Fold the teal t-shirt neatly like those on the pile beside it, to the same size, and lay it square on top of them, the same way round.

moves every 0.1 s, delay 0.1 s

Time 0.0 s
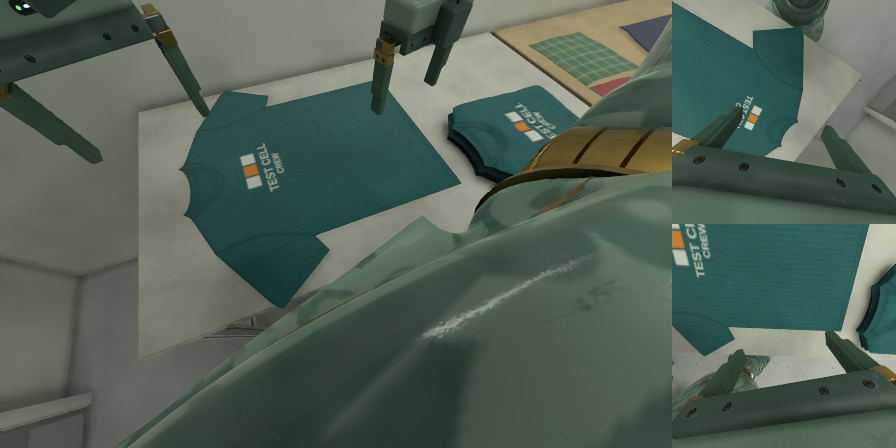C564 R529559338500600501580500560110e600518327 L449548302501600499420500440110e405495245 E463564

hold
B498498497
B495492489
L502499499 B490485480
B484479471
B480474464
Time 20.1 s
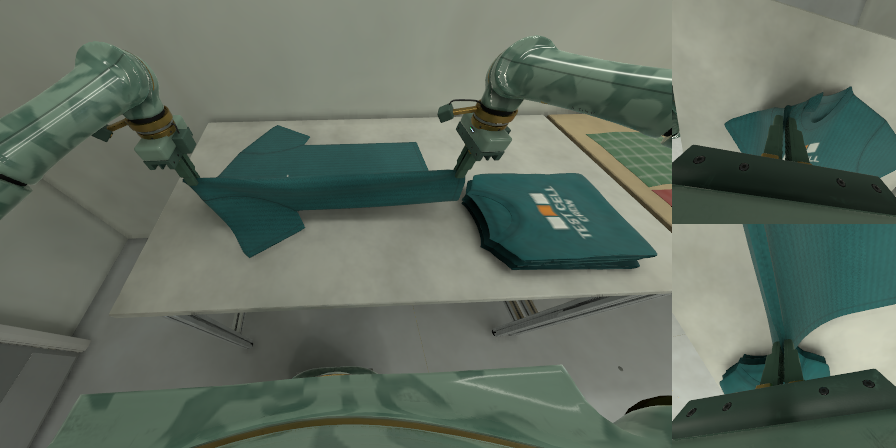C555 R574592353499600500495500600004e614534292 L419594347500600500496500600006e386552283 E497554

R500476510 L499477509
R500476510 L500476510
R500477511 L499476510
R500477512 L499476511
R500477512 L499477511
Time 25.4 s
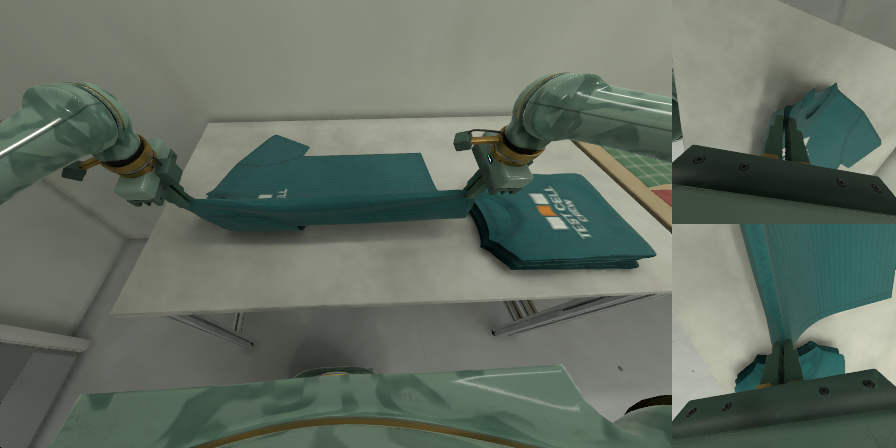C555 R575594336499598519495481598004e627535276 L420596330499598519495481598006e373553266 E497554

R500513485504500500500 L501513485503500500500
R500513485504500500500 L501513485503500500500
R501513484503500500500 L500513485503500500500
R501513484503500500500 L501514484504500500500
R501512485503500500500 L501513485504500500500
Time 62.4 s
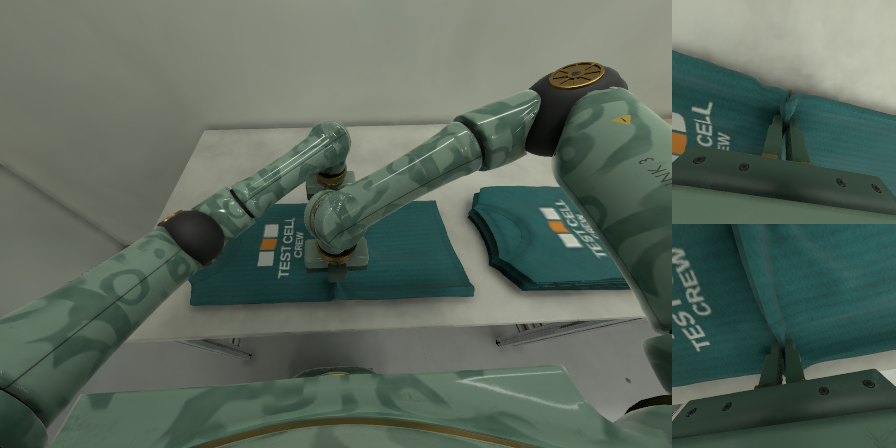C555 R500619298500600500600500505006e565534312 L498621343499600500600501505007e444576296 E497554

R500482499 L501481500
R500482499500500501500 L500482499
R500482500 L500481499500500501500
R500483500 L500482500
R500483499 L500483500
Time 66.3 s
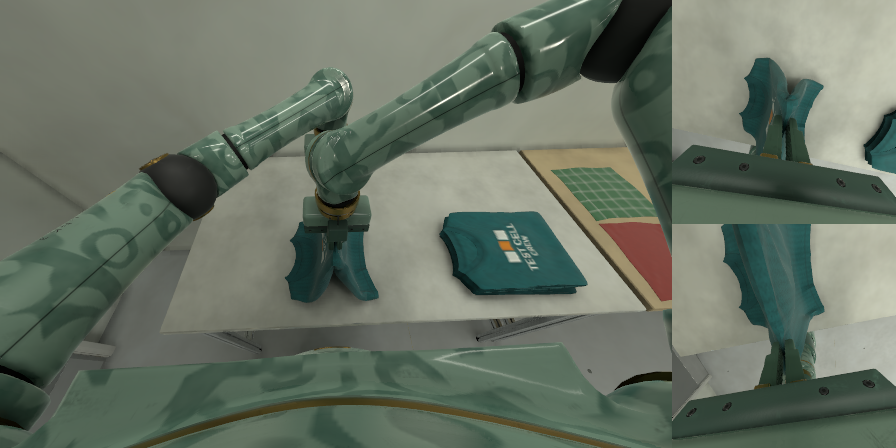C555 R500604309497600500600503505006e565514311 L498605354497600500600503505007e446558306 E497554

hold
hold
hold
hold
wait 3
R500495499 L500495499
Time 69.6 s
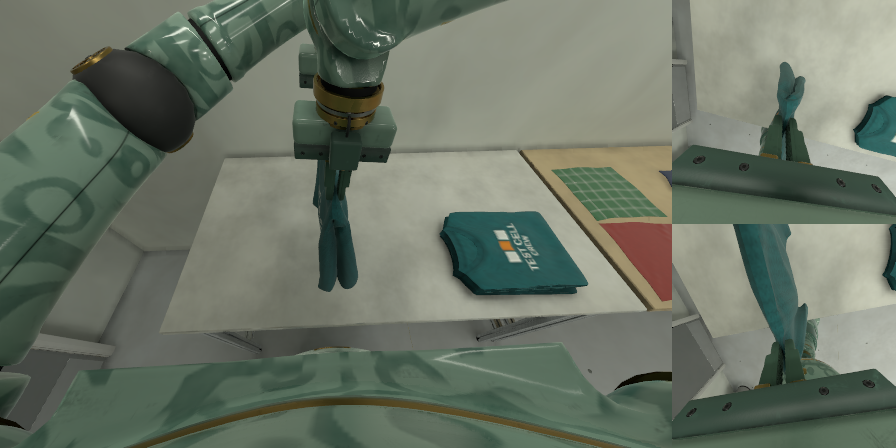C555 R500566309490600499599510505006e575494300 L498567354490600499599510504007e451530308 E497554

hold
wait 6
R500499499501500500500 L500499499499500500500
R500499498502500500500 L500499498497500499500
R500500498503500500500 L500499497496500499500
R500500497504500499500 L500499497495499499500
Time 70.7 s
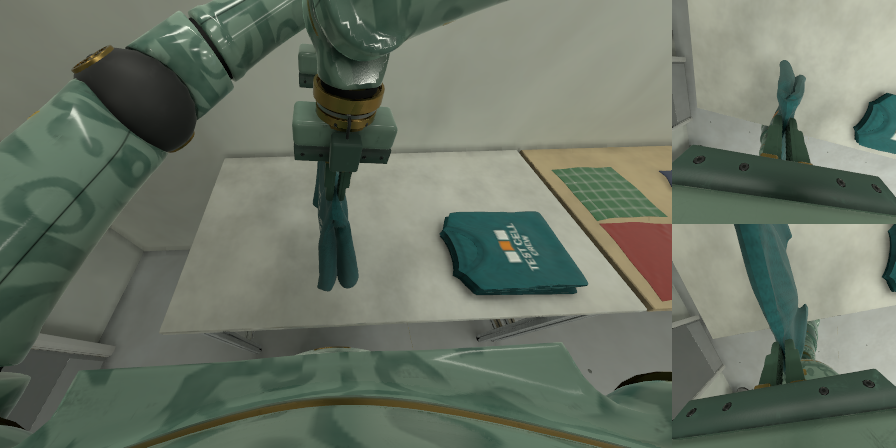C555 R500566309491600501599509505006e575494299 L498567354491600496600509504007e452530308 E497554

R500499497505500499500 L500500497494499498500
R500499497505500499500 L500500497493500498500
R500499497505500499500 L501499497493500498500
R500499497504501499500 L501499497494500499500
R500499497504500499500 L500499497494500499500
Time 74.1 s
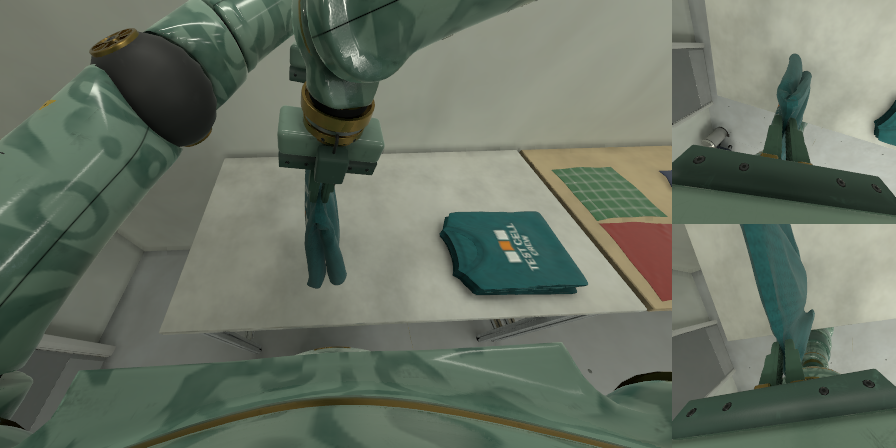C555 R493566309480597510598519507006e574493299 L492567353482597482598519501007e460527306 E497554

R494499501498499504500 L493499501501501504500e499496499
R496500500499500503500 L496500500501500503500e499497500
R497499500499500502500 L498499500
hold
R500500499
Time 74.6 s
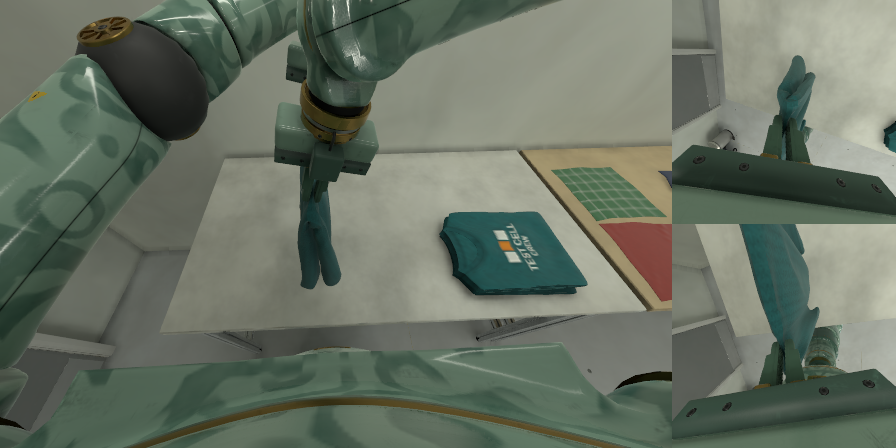C555 R490566309475596507597525507006e575496301 L489567354476596484597524501007e458525306 E497554

hold
hold
hold
hold
hold
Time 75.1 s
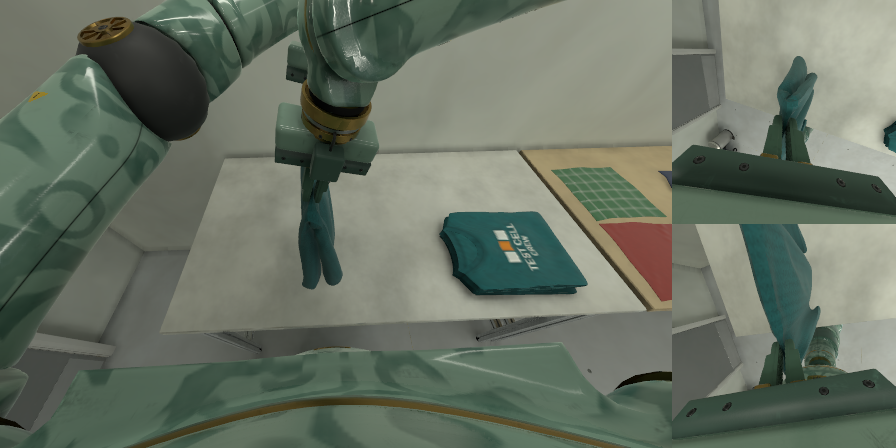C555 R490566309475596507597525507006e575496301 L489567354476596484597524501007e458525306 E497554

B500496500
B500491500
B500485500
B500479500
B500474500
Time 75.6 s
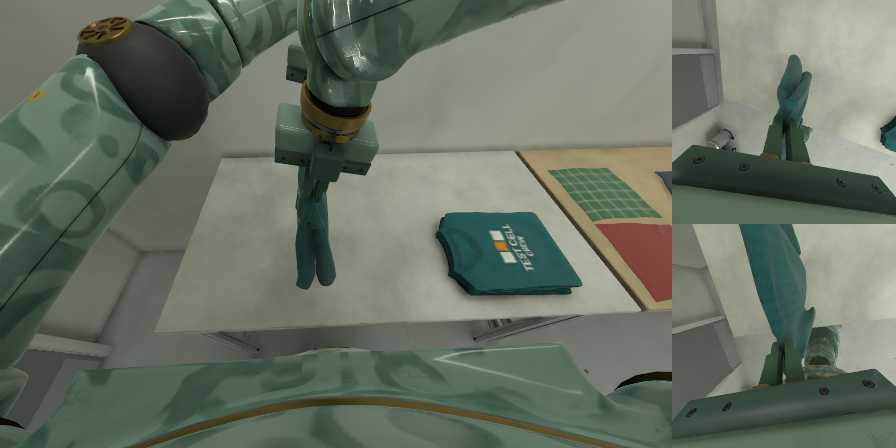C555 R491566309475597507597525507006e575496301 L489567354476596484597524501007e458525306 E497554

B500468500
B500463500
B500460500
B500455500
B500452500
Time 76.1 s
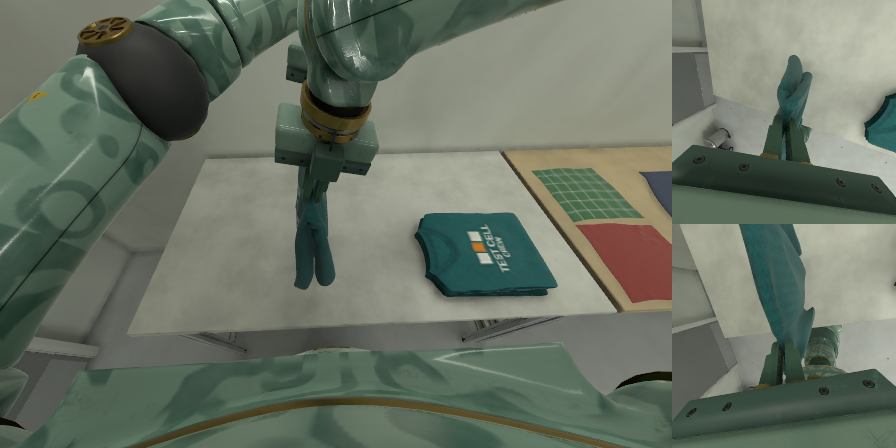C555 R491566309475597507597525507006e573496301 L489567354476596484597524501007e456525306 E497554

B500450500
B500447500
B500447499
B500445499
B500446500
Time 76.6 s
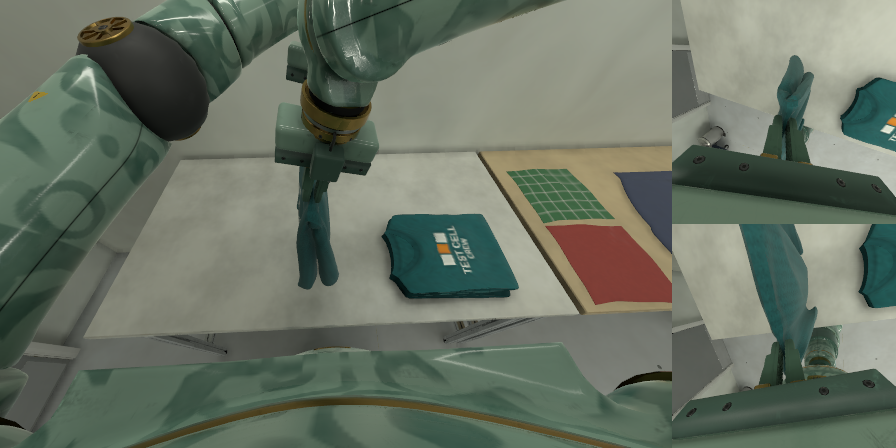C555 R490566309475596507597525507006e572496301 L489567354476596484597524501007e456525306 E497554

B500447500
B500448500
B500451500
B500454500
B500457500
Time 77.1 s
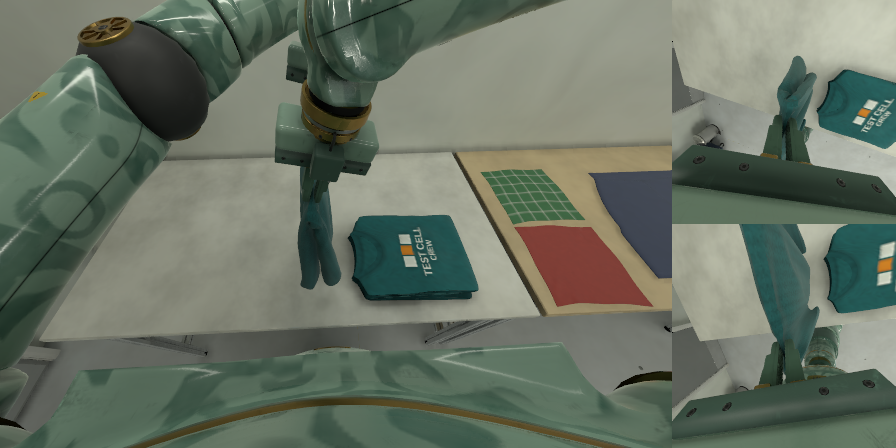C555 R490566309475596507597525507006e572496301 L489567354476596484597524501007e456525306 E497554

B500461500
B500465500
B500470500
B500477500
B500482500
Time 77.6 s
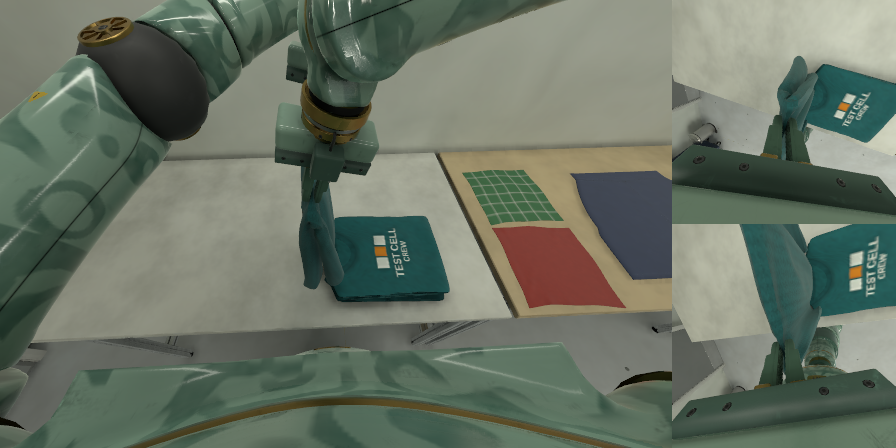C555 R490566309474596507597525507006e573496301 L489567354476596484597525501007e456525306 E497554

B500488500
B500494500
hold
hold
hold
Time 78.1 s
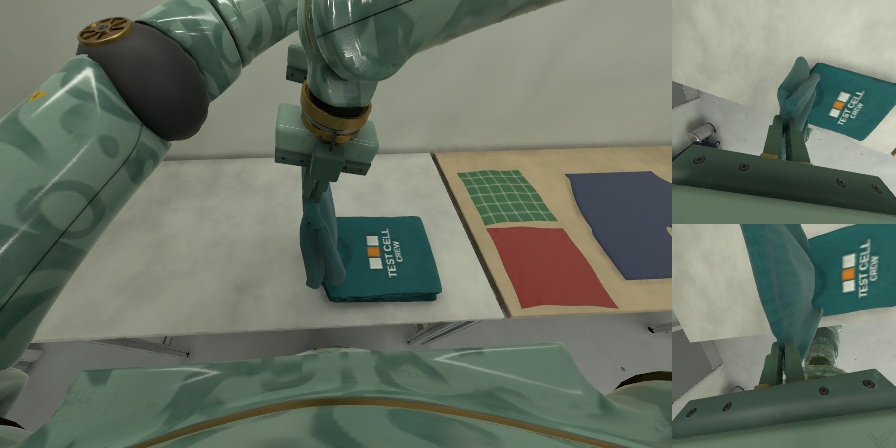C555 R490566309475596507597525507006e575496301 L489567354476596484597524501007e458525306 E497554

hold
hold
hold
hold
hold
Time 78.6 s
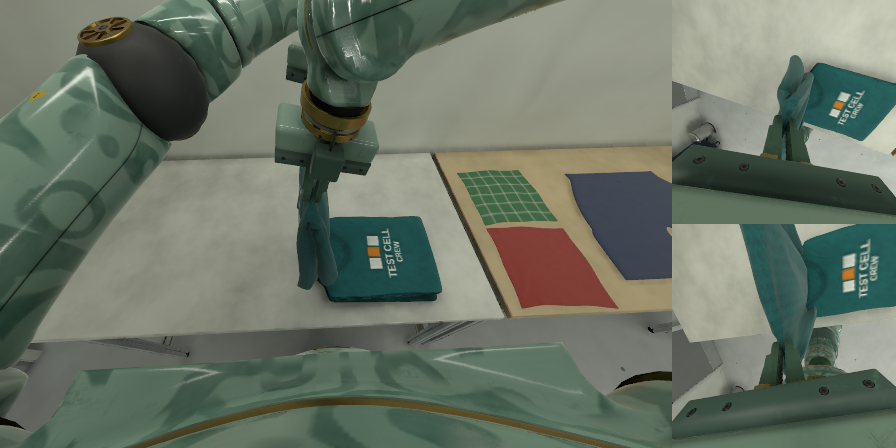C555 R490566309475596507597525507006e575496301 L489567354476596484597524501007e458525306 E497554

R499500499 L499499499 B500499500
R498500499 L498499499 B500498500
R498499499 L497499499 B500497500
R496499499 L496500499 B500496500
R494499499 L494500500 B500494500
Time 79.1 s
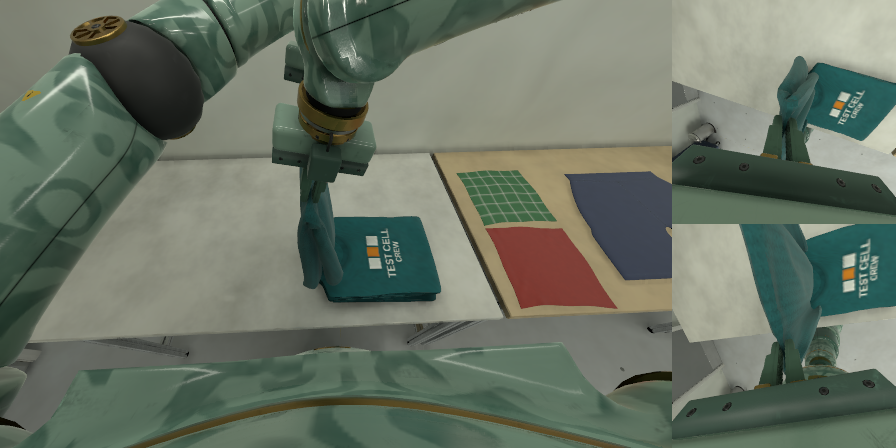C555 R489566309475596507597525507006e574496301 L488567354476596484597524501007e457525306 E497554

R493499499 L493499499 B500493500
R493499500 L493499499 B500492500
R491500499 L491499499 B500490500
R490500499 L490500499 B500489500
R489499499 L489499499 B500489500
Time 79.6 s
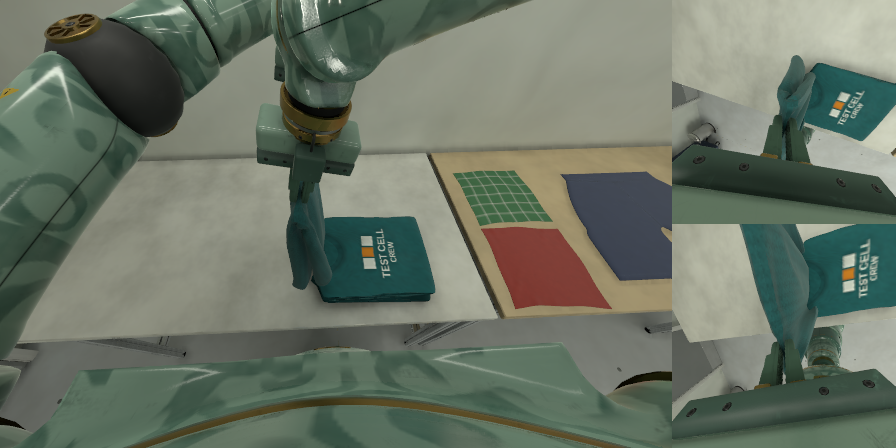C555 R485566309475597507597525507006e570496302 L484567354476596484597524501007e451525307 E497554

R488499499 L488499498 B500488500
R487499499 L486499498 B500486500
R487499499 L486499499 B500486500
R487500498 L487499499 B500485500
R485499499 L486499498 B500484500
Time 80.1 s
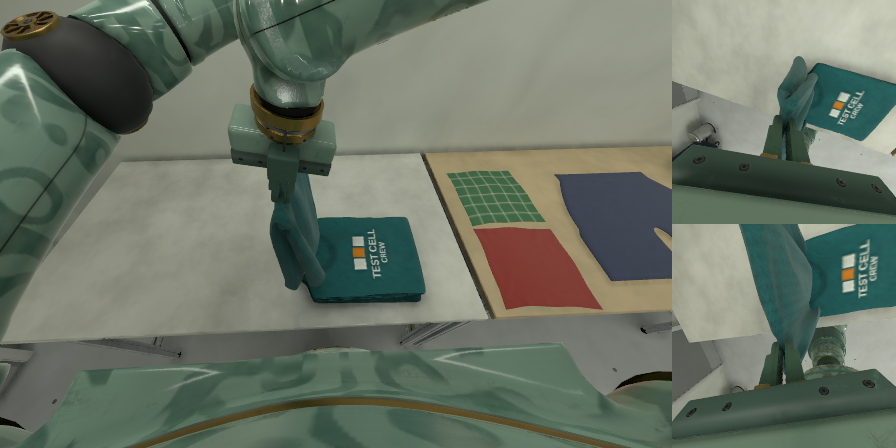C555 R478566309475597507597525507006e563496302 L477567353476596484597524501007e442525308 E497554

R485499499 L485500498 B500484500
R485499499 L484500499 B500484500
R484499499 L484499499 B500484500
R484499499 L484499498 B500484500
R484500498 L484499498 B500484500
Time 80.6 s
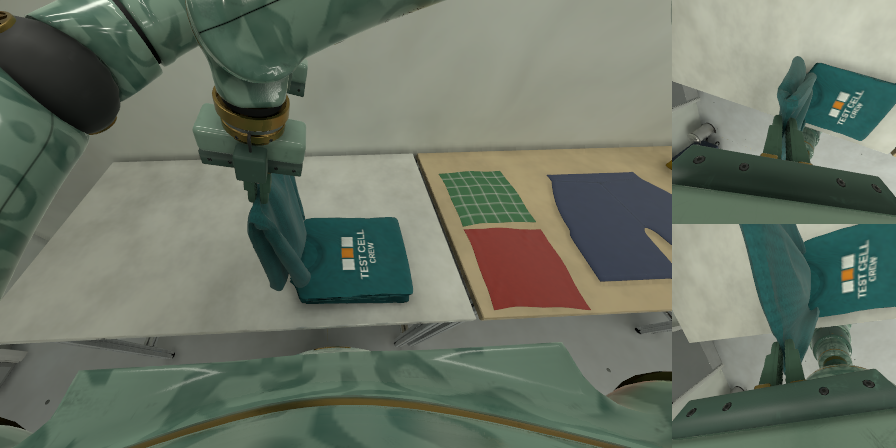C555 R469566308475597507597525507006e554496302 L468567353476596484597524501007e434525308 E497554

R485500498 L485499499 B500484500
R485499499 L485499499 B500484500
R485499499 L485499499 B500484500
R486499499 L486499498 B500485500
R487499499 L487499498 B500486500
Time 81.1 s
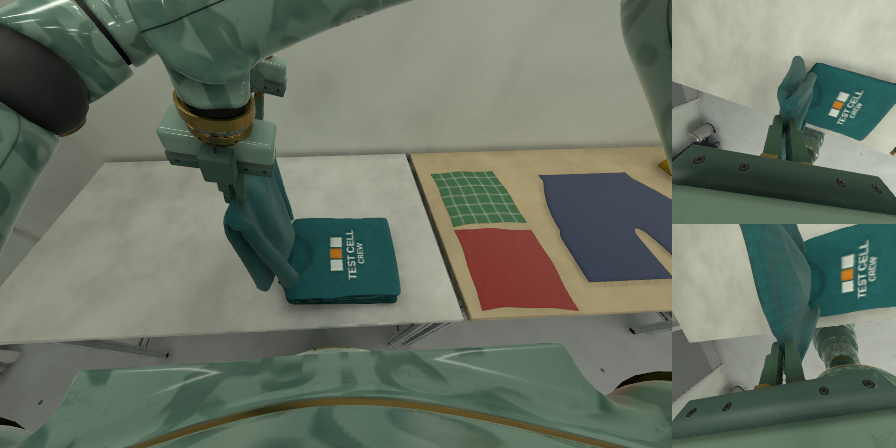C555 R461566308475597507597525507006e546498302 L459567353476596484597524501007e426525307 E497554

R487500499 L487500499 B500486500
R487500499 L487500499 B500486500
R489499499 L488499499 B500488500
R490499499 L490499499 B500489500
R489499498 L490499498 B500490500
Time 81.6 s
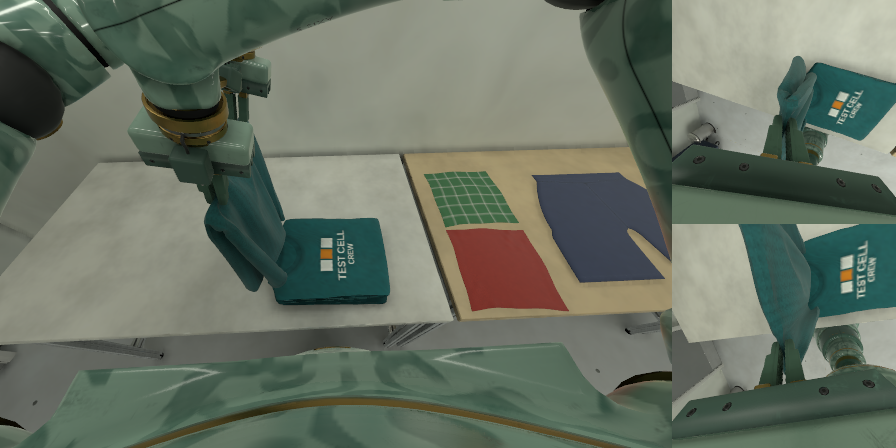C555 R454566307475597507597525507006e539499301 L452567352476596484597524501007e420525305 E497554

R491499498 L492499498 B500491500
R493499499 L493499499 B500492500
R495499500 L494500499 B500494500
R495500500 L495500499 B500495500
R496500499 L496499499 B500496500
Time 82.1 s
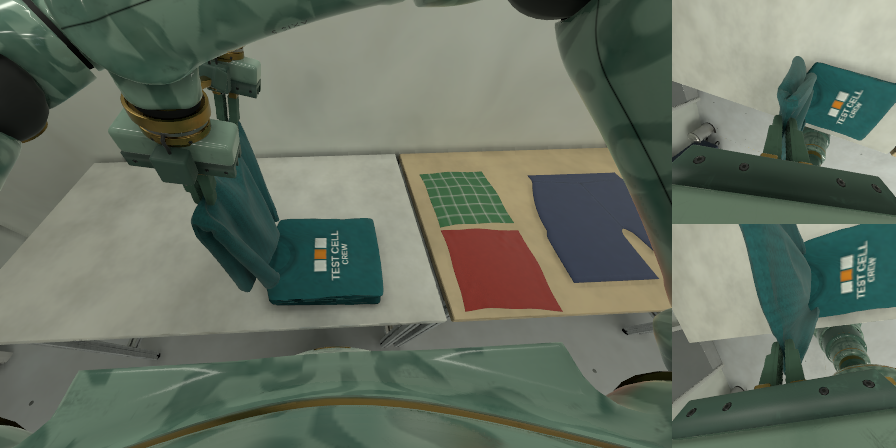C555 R450566307475596507597525507006e535500300 L448567352476596484597524501007e417525304 E497554

R498499499501500500500
hold
hold
hold
hold
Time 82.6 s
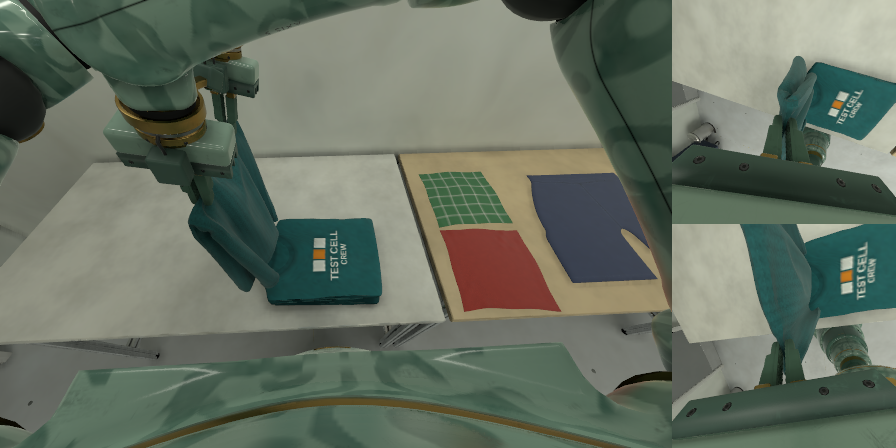C555 R449566307475596508597525507006e535500300 L448567352476596484597524501007e417525304 E497554

hold
hold
hold
hold
hold
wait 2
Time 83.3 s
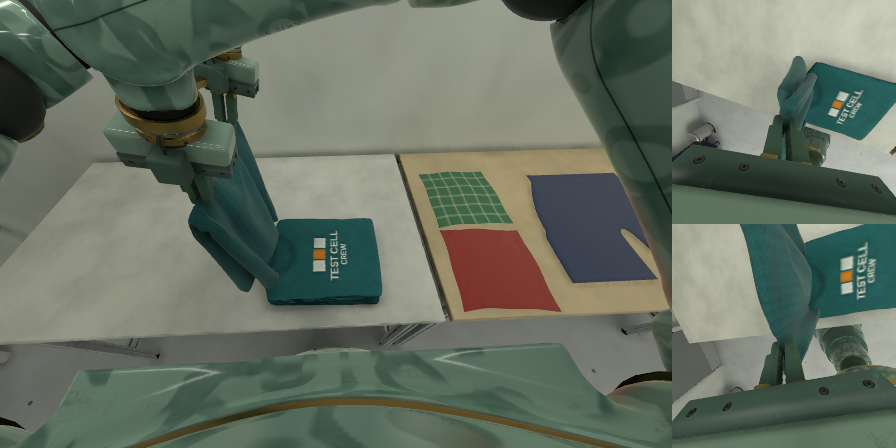C555 R449566307475596508597525507006e535500300 L448567352476596484597524501007e417525304 E497554

hold
R500501499 L500501499
R499504498 L499504498
R499506497 L498506498e496499498
R499507497 L498507498
R499509497 L499508497
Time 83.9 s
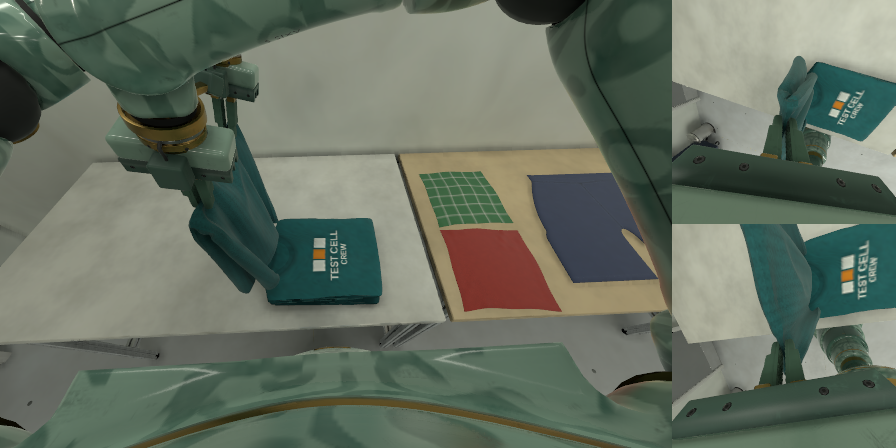C555 R449568307475596508597525507006e534500300 L447569351476596484597524501007e416525304 E497554

R499511497 L499510497
R499512497 L499512497e496502499
R500513497 L500513498
R501514498 L500514499
R502515499 L502515499
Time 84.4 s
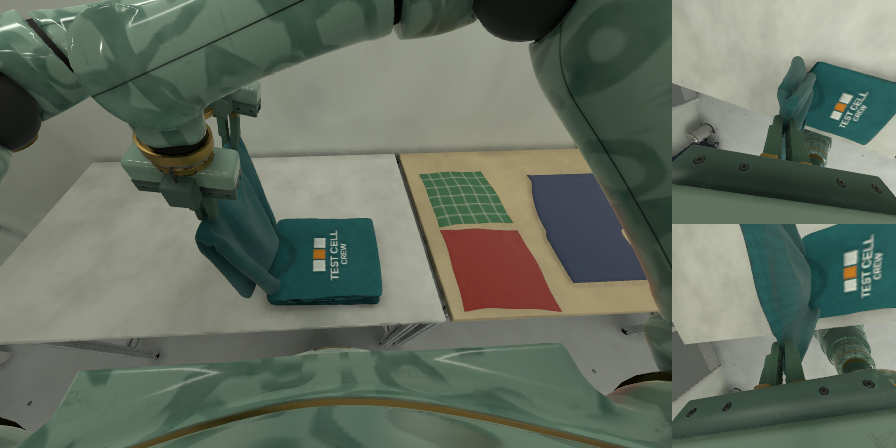C555 R448575305475596508597525507006e533503301 L447576350476596484597524501007e414527303 E497554

R506515499 L506515499500501501500
R509515499500500501500 L509515500
R512513500 L511513500500500501500
R513511500500500501500 L513511500
R513510500500500501500 L513510500500500501500
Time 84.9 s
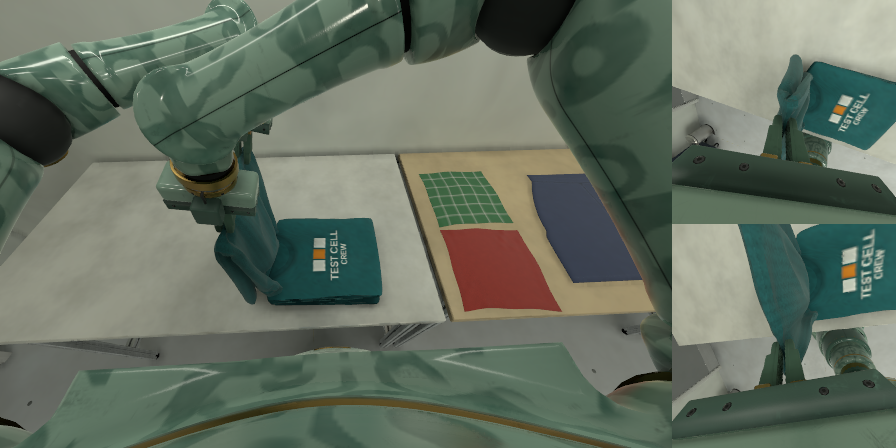C555 R452583305474596508596526507006e535506303 L451584350475595484597526501007e416533305 E497554

R513509500 L513509500
R515508500499500501500 L515508500501500501500
R516508500 L516508501
R517507500500500501500 L517507501500500501500
R517507500500500501500 L517506500
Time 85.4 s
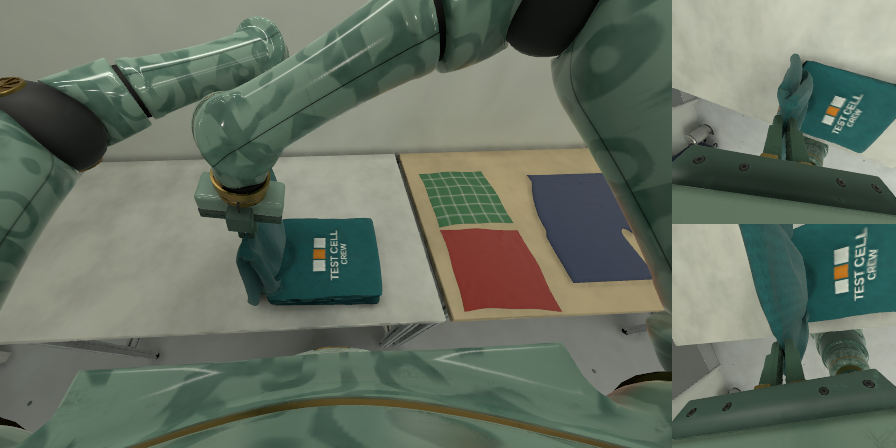C555 R460588306472596507596527507006e542507306 L459589351473595484596527501007e422536307 E497554

R516507499 L516507500500501501500
R516508499500500501500 L516508500500501502500
R516508500 L516508500
R515508500499499501500 L515508501
R515508500 L515508501501500501500
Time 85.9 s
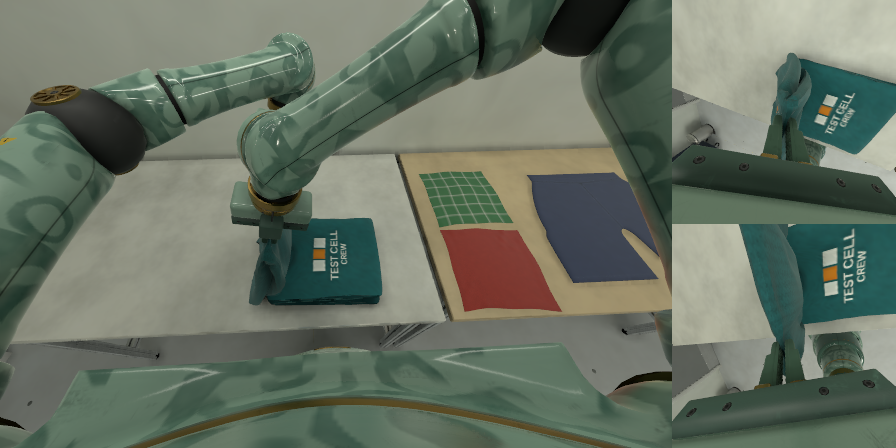C555 R469592306470595507595529507006e550508308 L468594351471594484596529500007e431539308 E497554

R515509500500500501500 L515508500
R514509500 L515509500501500501500
R515509500500500501500 L515509500
R515509499499500501500e512502502 L514509500501500501500
R514509500499500501500 L514509500
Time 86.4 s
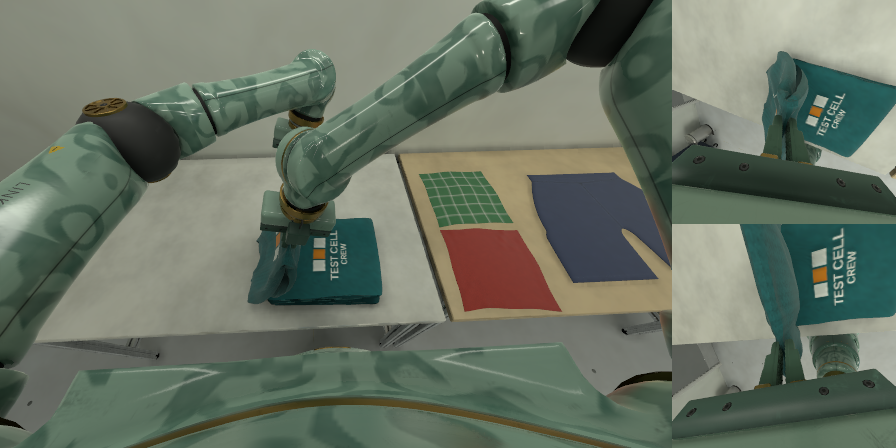C555 R477598307468595506595531507006e558510309 L476599352469594485595531500007e440542309 E497555

R514509500 L514509500501500501500
R514509500500500501500 L514509500
R513509500 L513508501501501501500
R512508499499500501500 L512508500
R511507499 L511507500500500501500
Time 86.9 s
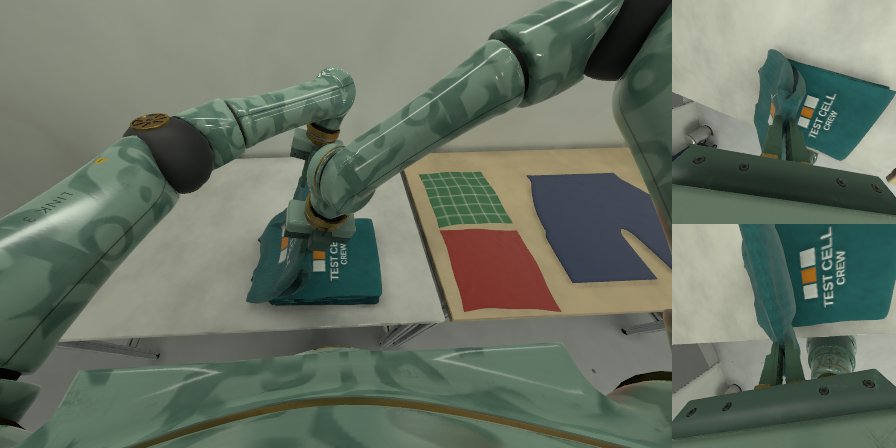C555 R485604307467594506594533507006e564513310 L483605352468594487595533500007e450546308 E497554

R509506500 L510506500
R508505500 L508505500501500501500
R507504500500500501500 L506504500
R505503500 L505503500
R504502499 L504502500
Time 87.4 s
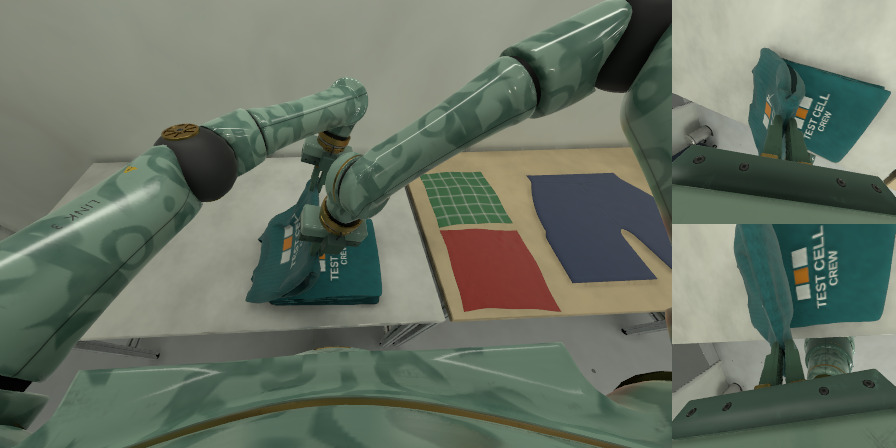C555 R490607307465594505594534507006e569516311 L488608352466593487594534500007e457548306 E497554

R502501499
L500500499
hold
hold
hold
